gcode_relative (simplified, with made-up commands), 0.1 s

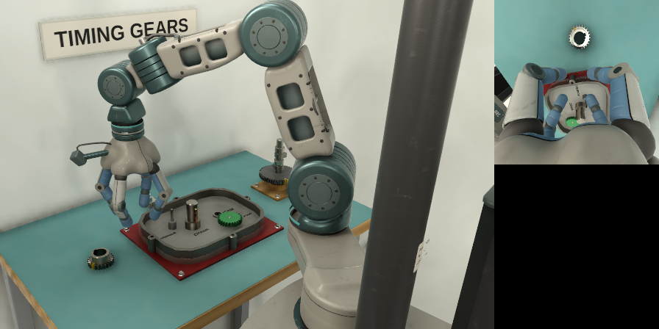R 509 54 106, -1 -1 -100, 46 -89 0, 57, tips 0 -37 158, 38 0 158, 0 39 158, -39 0 158. Base. Camera -212 579 616, 58 -70 -42, -76 -65 3

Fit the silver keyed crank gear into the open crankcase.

G91 G1 X5.6 Y15.8 Z-7.6 A0.0 B0.0 C0.0 S49.8
M100 (thumb) 0.0 1.3 0.0
M100 (index) -3.5 0.0 0.0
M100 (middle) 0.0 -3.5 0.0
M100 (ring) 3.7 0.0 0.0
